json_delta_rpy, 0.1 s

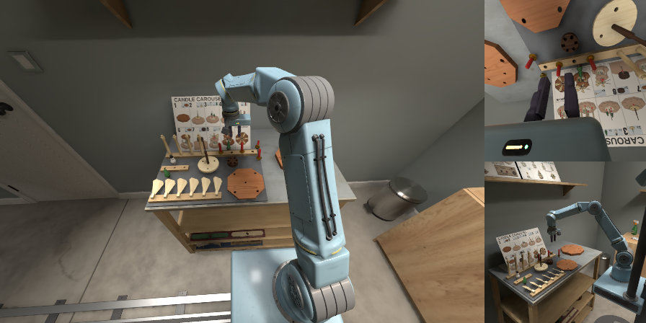R 588 197 226, 1 -1 -100, 0 100 -1, 24. Base. Camera 19 179 661, 68 -3 -73, -5 -100 0

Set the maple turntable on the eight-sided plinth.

{"base": {"forward": 0.1, "left": 16.3, "turn_left": 0.0}}
